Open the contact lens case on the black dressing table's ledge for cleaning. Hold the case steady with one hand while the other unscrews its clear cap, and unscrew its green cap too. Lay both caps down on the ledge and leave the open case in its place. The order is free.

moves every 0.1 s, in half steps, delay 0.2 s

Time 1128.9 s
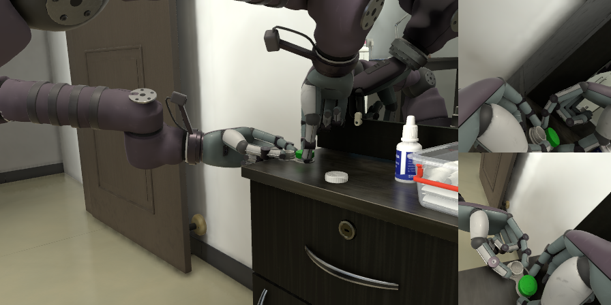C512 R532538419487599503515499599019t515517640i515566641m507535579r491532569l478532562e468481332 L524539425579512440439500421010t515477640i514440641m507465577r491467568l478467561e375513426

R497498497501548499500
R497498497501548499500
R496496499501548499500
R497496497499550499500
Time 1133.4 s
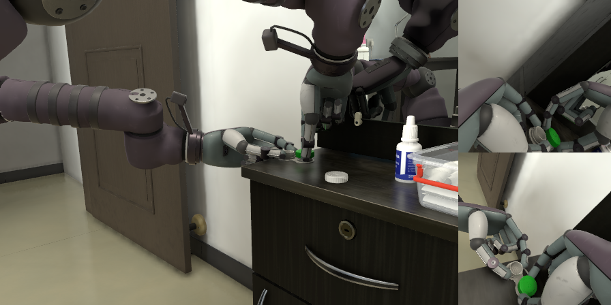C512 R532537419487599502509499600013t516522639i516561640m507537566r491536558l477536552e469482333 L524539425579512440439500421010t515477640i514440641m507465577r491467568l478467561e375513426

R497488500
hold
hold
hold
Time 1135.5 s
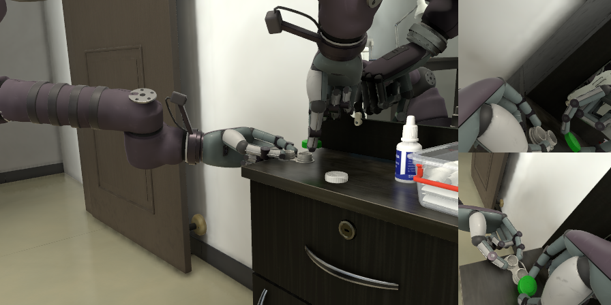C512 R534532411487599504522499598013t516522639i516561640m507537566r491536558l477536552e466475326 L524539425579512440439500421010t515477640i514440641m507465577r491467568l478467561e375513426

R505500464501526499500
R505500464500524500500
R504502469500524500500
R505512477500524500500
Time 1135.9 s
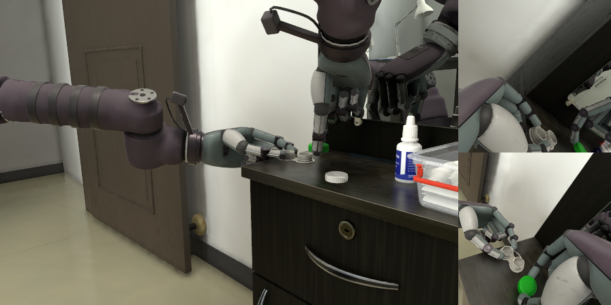C512 R535532405488599506536498593013t516522639i516561640m507537566r491536558l477536552e463470320 L524539425579512440439500421010t515477640i514440641m507465577r491467568l478467561e375513426

R501524487500522500500
R500528494499520499500
R497524497499516499500
hold
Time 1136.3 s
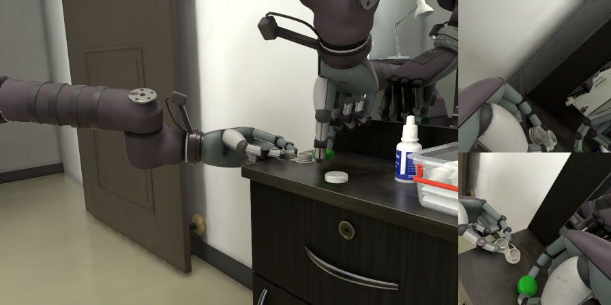C512 R536535402488599508546499589013t516522639i516561640m507537566r491536558l477536552e461468318 L524539425579512440439500421010t515477640i514440641m507465577r491467568l478467561e375513426

hold
R497500500
hold
hold
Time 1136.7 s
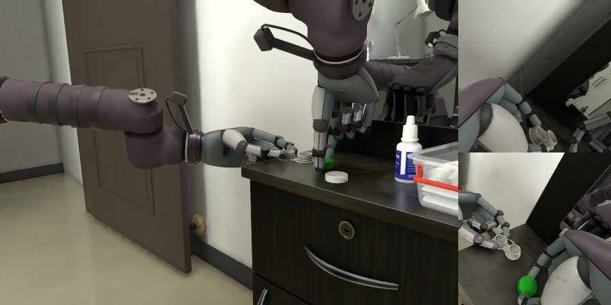C512 R536538402489599508551499586013t516522639i516561640m507537566r491536558l477536552e460466318 L524539425579512440439500421010t515477640i514440641m507465577r491467568l478467561e375513426

hold
R499502499
R500504500
R500506500
R499504501
R497502500
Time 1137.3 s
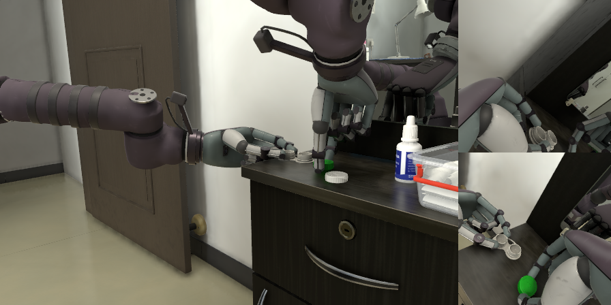C512 R536538402489599508551499586013t516522639i516561640m507537566r491536558l477536552e460466318 L524539425579512440439500421010t515477640i514440641m507465577r491467568l478467561e375513426

hold
hold
Rt500510498i500491497 Lt500499500i501501500
Rt500503499i500497499 Li500501500
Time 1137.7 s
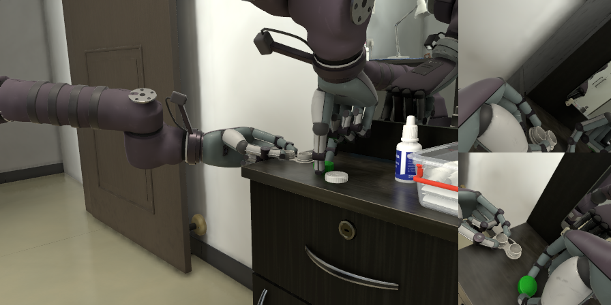C512 R536539402489599508551499586013t516522639i516561640m507537566r491536558l477536552e460466318 L524539425579512440439500421010t515477640i514440641m507465577r491467568l478467561e375513426

Rt500499500i500501500 Lt500501500i500499500
Rt500496500i501503500 Lt500503500i499497500
Rt500495500i500503500 Lt500506500i500495500
Ri500502500 Lt500506500i500494500m500500501r500500501l500500501
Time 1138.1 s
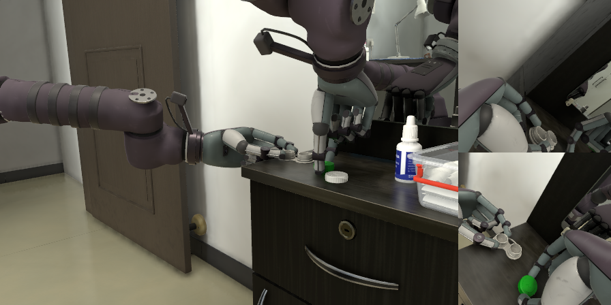C512 R536539402489599508551499586014t516521639i515563641m507537566r491536558l477536552e460467318 L524539425579512440439500421011t515478640i515439641m507465577r491467568l478467561e375513426

Lm500500502r500500502l500501501
Rt500497501 Lm500500502l500501501
Rt500497501 Lm500500502
Ll500500501
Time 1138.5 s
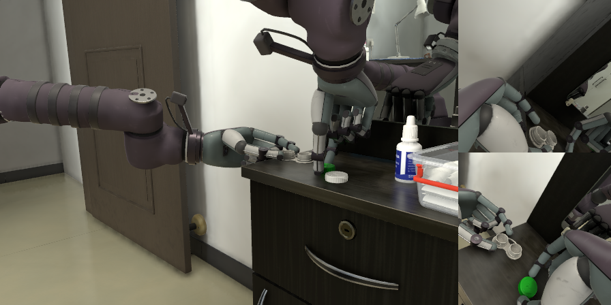C512 R536539402489599508551499586018t516518639i515565641m507537566r491536558l477536552e460467318 L524539425579512440439500421020t515484640i515432641m507465578r491467569l478468562e375513426

Rt500496501
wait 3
R499500499 L497498500
R499488499t500496500 L493496505
R499476499 L486496509
R497462503501502501500 L479494514
R496456507503504503500t500502500i500501500m500498506r500498505l501498504 L473492518
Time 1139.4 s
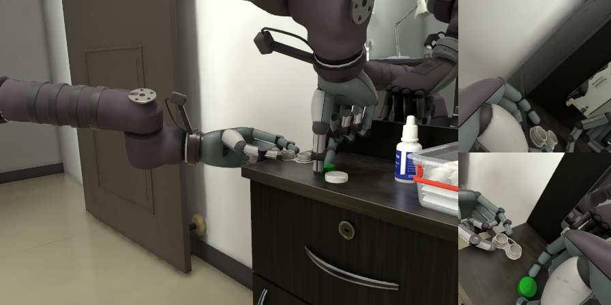C512 R536538402489599507551499586022t516515640i515566641m507537566r491536558l477536552e460467318 L523539425579512440439500421021t515484640i515432641m507465580r491467570l478468563e375513426

R495466514506510505500m500497509r500496508l501498505 L470492521
R492480520507514507500m500498511r500496508l500498505 L470492521
R493490526509518508500m500500508r500499506l500499506 L470494521
R491496527510518509500t499501500r500500504l500498505 L470494521
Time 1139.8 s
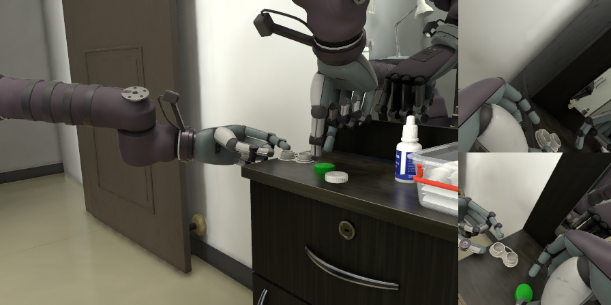C512 R535533404487599510555498584020t516516640i515566641m507534574r491533565l477534557e459465319 L519538428579512440439500421021t515484640i515432641m507465580r491467570l478468563e371512430

R493498529509518511500m500501503r500500503l501499504 L469494523
R492498530509518511500i500499500l500499502 L470492521
R493498529509520511500t500505499i500495499m499500500 L470492521
R491498527510520509500t500501500i500499500m499500500r500500501 L473494518
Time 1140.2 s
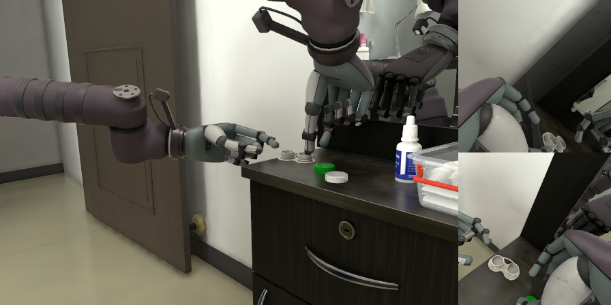C512 R534532409483597517563498578019t515517640i515566641m507535580r491532569l478532562e459465320 L514538432579512440439500421021t515484640i515432641m507465580r491467570l478468563e366512434

R491498527510520509500t500506499i500495499m500500499r500500499 L477494517
R491498527510518509500t500499500i500501500m500500501r500500501 L479494514
R491498527508518510500
R493498526508516510500m500500501r500500501
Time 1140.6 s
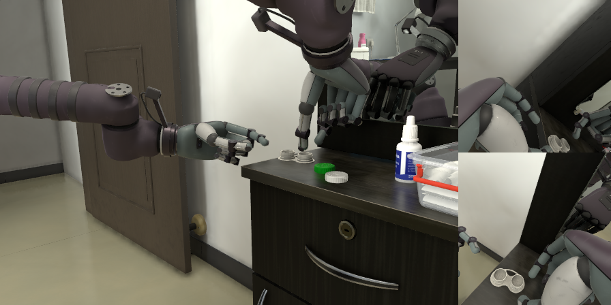C512 R533532414479595524571498570013t515521639i515562640m506535579r491532569l477532562e458465322 L510537435579512440439500421021t515484640i515432641m507465580r491467570l478468563e362511436

R494506519t500499500
R496512510503506503500
R496512504
R497506500
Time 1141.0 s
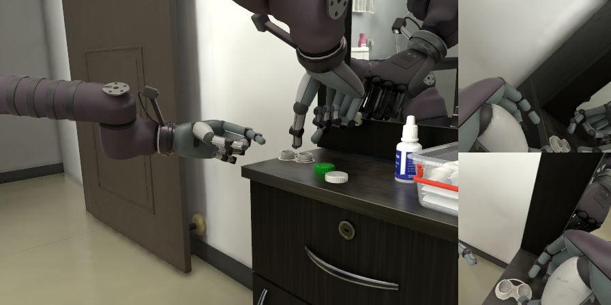C512 R532533418477593529576499565016t515519639i515564640m506535580r491532570l477532562e458465324 L510537435579512440439500421021t515484640i515432641m507465580r491467570l478468563e361511437

hold
hold
R499498499
hold
hold
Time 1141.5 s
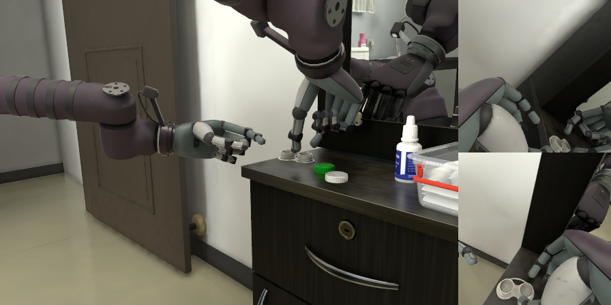C512 R532534418477593529576499565016t515519639i515564640m506535580r491532570l477532562e458465324 L510537435579512440439500421021t515484640i515432641m507465580r491467570l478468563e361511437

hold
R497500500500502500500
R497504500
R497506500500504500500
R499508499
R497510500500504500500
R496510499
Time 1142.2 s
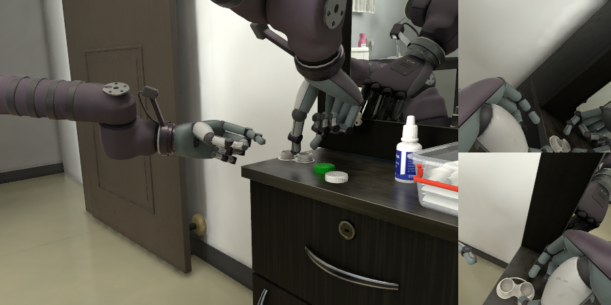C512 R532535418477593529577499564016t515519639i515564640m506535580r491532570l477532562e458465324 L510537435579512440439500421021t515484640i515432641m507465580r491467570l478468563e362511437

R496510499500504500500
R496508499
hold
hold
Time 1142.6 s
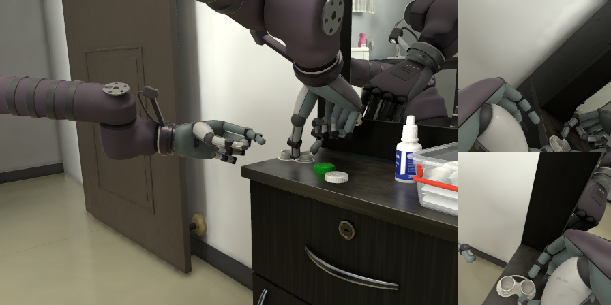C512 R532537418478593529578499562016t515519639i515564640m506535580r491532570l477532562e457465325 L510537435579512440439500421021t515484640i515432641m507465580r491467570l478468563e362511437

hold
Rt500505500i500496500
hold
hold
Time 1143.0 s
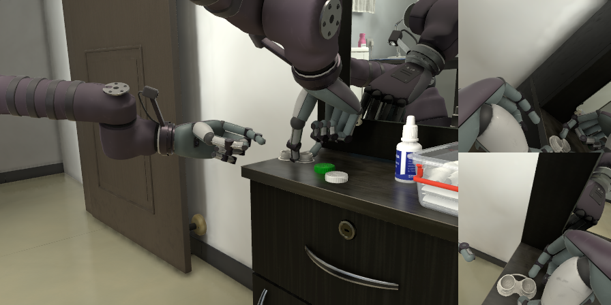C512 R531538418478593530579499562016t515519639i515564640m506535580r491532570l477532562e457465325 L510537435579512440439500421021t515484640i515432641m507465580r491467570l478468563e362511437

Rt500501500
Rt500504499i500495498m500500498r500500498l500500499
Rt501508498i501491497m500500496r500500496l500501497
Rt501509498i501491497m500500496
Rt501509498i501491497m500500496r500500496l500501497
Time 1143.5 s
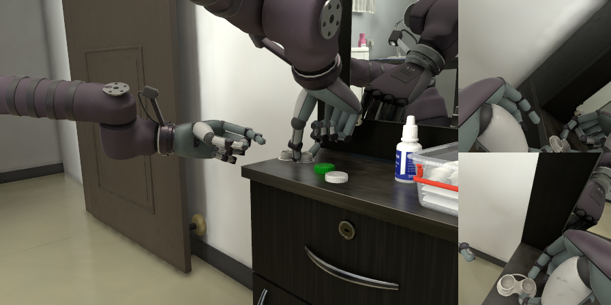C512 R531538418478593530579499562010t515523639i515560640m507535578r491532568l477532561e457465325 L510537435579512440439500421021t515484640i515432641m507465580r491467570l478468563e362511437

Rm500500496r500501496l500501497
Rm500500496l500501497
Rm500500496r500501497l500501497
Rm500500496r500501497l500501497
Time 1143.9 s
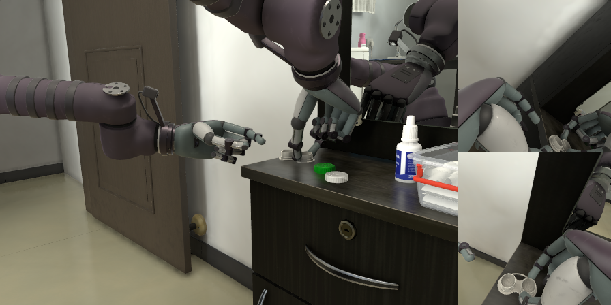C512 R531538418478593530579499562009t516524639i515560640m507535573r491533563l477533557e457465325 L510537435579512440439500421021t515484640i515432641m507465580r491467570l478468563e362511437

hold
Rt500509499m500501496r500501497l500501497
hold
Rr500501498l500501498
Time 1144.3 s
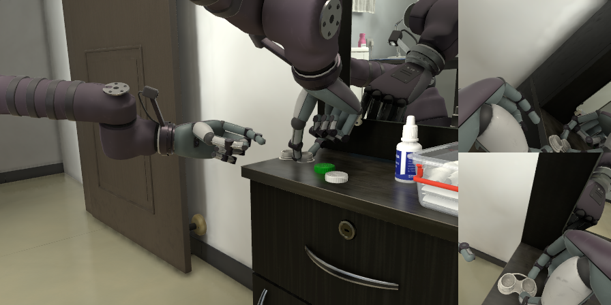C512 R531538418478593530579499562009t516524639i515560640m507535569r491534561l477534554e457465325 L510537435579512440439500421021t515484640i515432641m507465580r491467570l478468563e362511437

Rm500501499r500502498
hold
hold
R503498500500506500500
R507498498500514500500
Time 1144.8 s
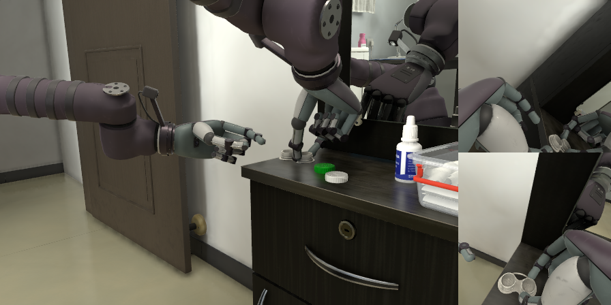C512 R531538418478593530579499562009t515524640i515560640m507537566r491536557l477535552e457465325 L510537435579512440439500421021t515484640i515432641m507465580r491467570l478468563e362511437

R511496499501522499500
R514496499501528499500
R515498498501532499500
R518498498500532500500
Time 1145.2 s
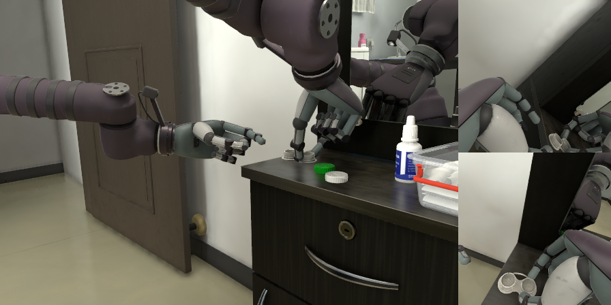C512 R533538418480593531583499555009t515524640i515560640m507537566r491536557l477535552e455463326 L510537435579512440439500421021t515484640i515432641m507465580r491467570l478468563e361511437

R518498498500534500500
R518496498500534500500
R517496499499534499500
R517496499499534499500
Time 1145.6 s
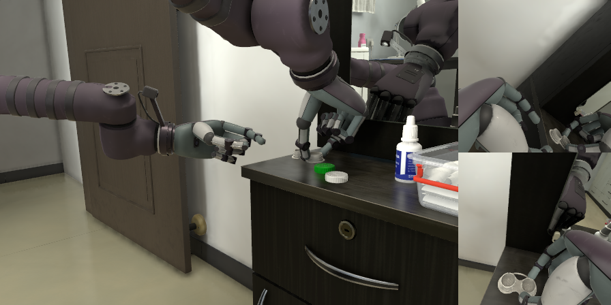C512 R536538418486593535592499539009t515524640i515560640m507537566r491536557l477535552e451461331 L510537435579512440439500421021t515484640i515432641m507465580r491467570l478468563e362511437

R518496501500534497500
R518496501501534499500
R517496499501532499500
R515496498500530500500
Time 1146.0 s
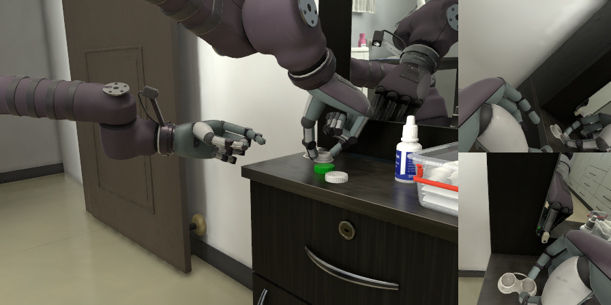C512 R540538418493593536598499521009t515524640i515560640m507537566r491536557l477535552e446460338 L510537435579512440439500421021t515484640i515432641m507465580r491467570l478468563e362511437

R513496498499526499500
R511496499499520499500
hold
R503496500501506499500
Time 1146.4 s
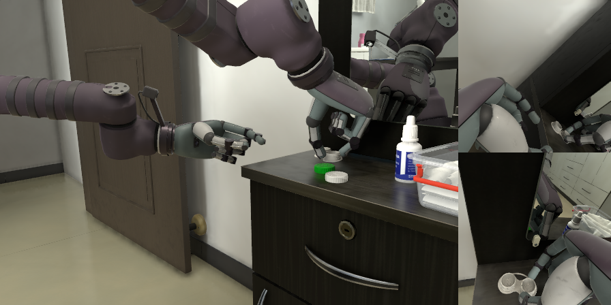C512 R543538418499593537600499505009t515524640i515560640m507537566r491536557l477535552e443460344 L510537435579512440439500421021t515484640i515432641m507465580r491467570l478468563e362511437

hold
hold
hold
hold
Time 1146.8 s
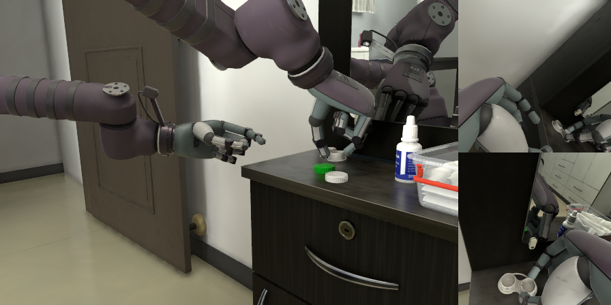C512 R544538418501593538600498501009t515524640i515560640m507537566r491536557l477535552e443461346 L510537435579512440439500421021t515484640i515432641m507465580r491467570l478468563e362511437

R497500500
hold
hold
Rt499507498i500494498
Rt500502500i500498500
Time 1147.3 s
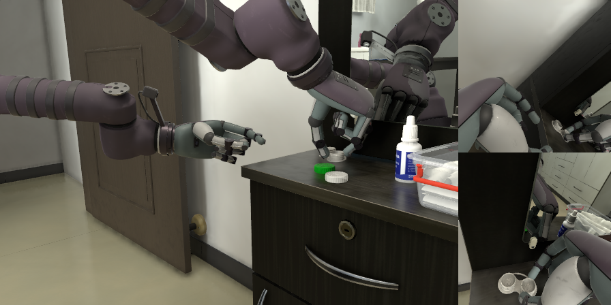C512 R544538418501593538600498501009t515524640i515560640m507537566r491536557l477535552e442461346 L510537435579512440439500421021t515484640i515432641m507465580r491467570l478468563e362511437

Rt500499500i500501500
Rt500497500i500503500
Rt500497500
Ri500502500
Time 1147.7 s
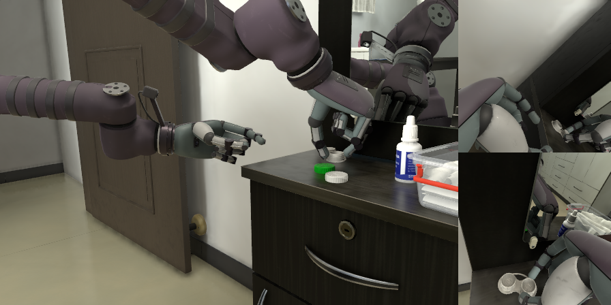C512 R544538418501593538600498501011t515523640i515561640m507537566r491536557l477535552e442461346 L510537435579512440439500421021t515484640i515432641m507465580r491467570l478468563e362511437

Rt500497500m500499505r500498504l500498503
Rt500498500m500499507r500498506l500498505
Rm500499507r500499508l500499507
Ri500501501m500500507r500499507l500499506
R499496499m500499507r500498506l500498505 L497498500
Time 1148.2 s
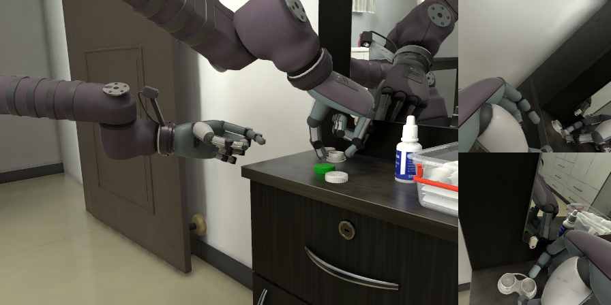C512 R544538418501593538600498501016t515519640i515564640m507536570r491535561l477534554e442461346 L510537435579512440439500421021t515484640i515432641m507465580r491467570l478468563e362511437

R499484499r500498504l500498503e505500491 L492494500
R499470499l500499502e504496487 L483490501
R497452500m500500501e502492483 L473482503
R496442499r500500501e499490483 L466478504
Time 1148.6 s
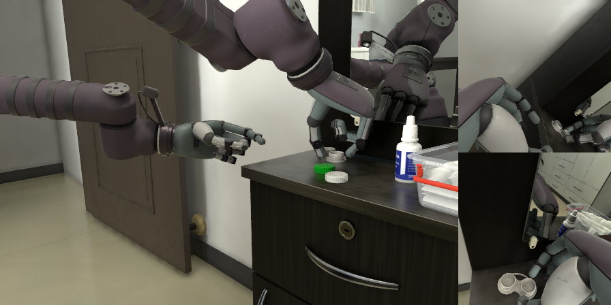C512 R544538418501593538600498501016t515519640i515565641m507535579r491533569l477532561e443461345 L510537435579512440439500421021t515484640i515432641m507465580r491467570l478468563e361511437

R484442491e489482476 L462476506
R471448482e479472470 L461476505t500504499i500495499
R459452474 L460474502t500506499i500493499
R453454471 L459474503t500506500
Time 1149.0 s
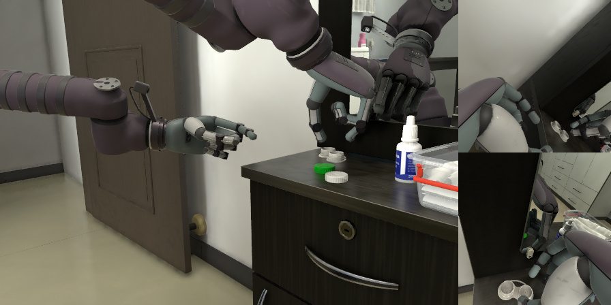C512 R543529417501593538600498501016t515519640i515565641m507535580r491532570l477532562e441457341 L504534436579512440439500421021t515484640i515432641m507465580r491467570l478468563e355507439

R452456470 L461476505
R452456470t500494500i500505500 L461476505
R452456470t500490500i500509500 L461476505
R452456470 L462476503
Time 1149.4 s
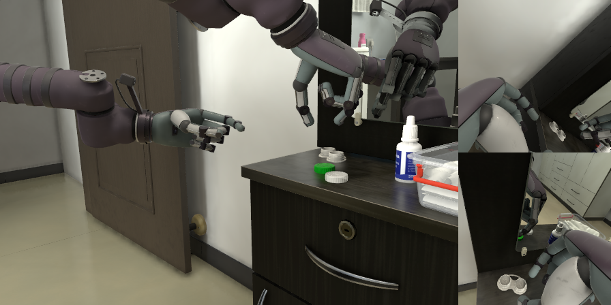C512 R536522413501593538600498501016t515519640i515565641m507535580r491532570l477532562e435451334 L498530437579512440439500420030t515491640i514425640m507465580r491467570l478468563e349503441

R452456470 L463476505
R453458471 L466478502
R456458471 L469480502
R458462472 L475484501
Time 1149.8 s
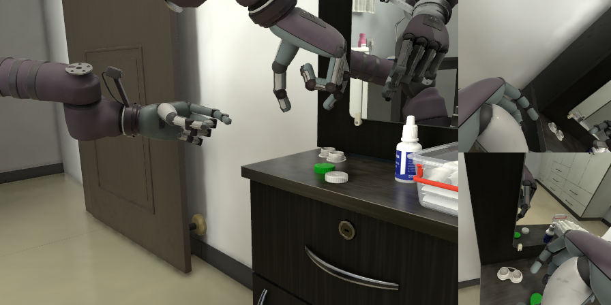C512 R529516409501593538600498501030t515510640i515574641m507535580r491532570l477532562e432448327 L493527437579512440439500421031t515491640i514425640m507465580r491467570l478468563e345500442

R462466476
R471474482
R480482490
hold
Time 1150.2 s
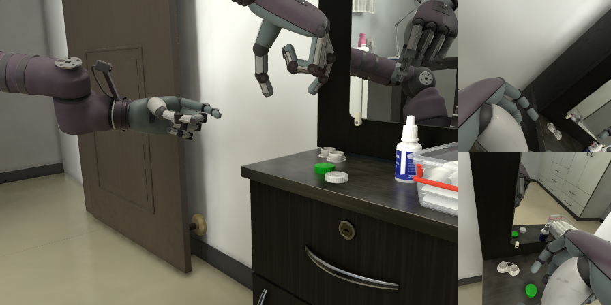C512 R523510404501593538600498501030t515509640i515574641m507535580r491532570l477532562e428445318 L489525438579512440439500421031t515491640i514425640m507465580r491467570l478468563e341498443

hold
hold
hold
hold
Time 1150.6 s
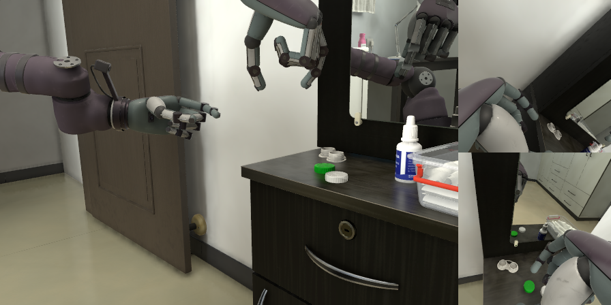C512 R521508403501593538600498501030t515509640i515574641m507535580r491532570l477532562e428444315 L489525438579512440439500421031t515491640i514425640m507465580r491467570l478468563e341498443

hold
hold
hold
hold
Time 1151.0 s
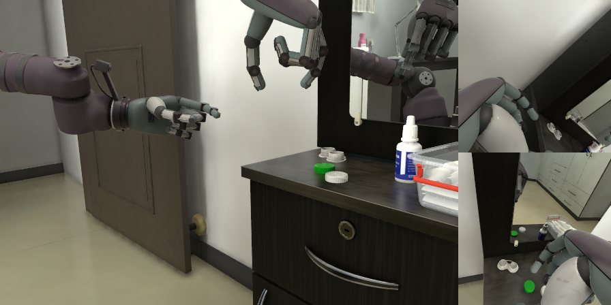C512 R521508403501593538600498501030t515509640i515574641m507535580r491532570l477532562e428444315 L489525438579512440439500421031t515491640i514425640m507465580r491467570l478468563e341498443

hold
hold
hold
hold
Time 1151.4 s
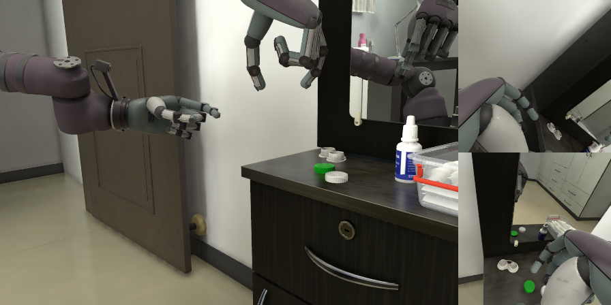C512 R521508403501593538600498501030t515509640i515574641m507535580r491532570l477532562e428444315 L489525438579512440439500421031t515491640i514425640m507465580r491467570l478468563e341498443

done
